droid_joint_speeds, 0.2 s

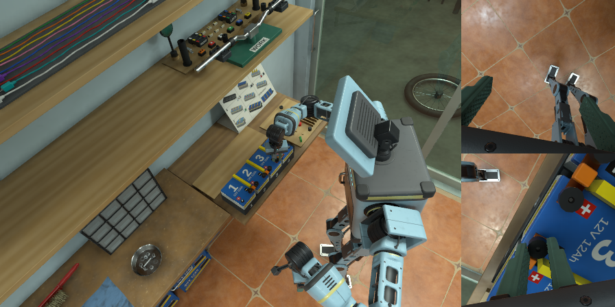R joints 70 48 -61 114 77 -104 141, 400 -235 128, 0 1 -100, 99 17 0, 22. L joints 115 81 -95 126 100 -99 -126, 312 381 229, 0 0 -100, 15 -99 0, 104. Torso joints 520. Base. Camera 357 728 1474, 17 -59 -79, -98 -10 -14

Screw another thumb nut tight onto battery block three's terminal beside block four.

[0.00, 0.01, 0.01, 0.02, 0.02, -0.02, 0.03, 0.66, 0.00, 0.01, 0.00, 0.01, 0.00, 0.00, 0.00, 0.06, 0.000, 0.000, 0.000, 0.00]
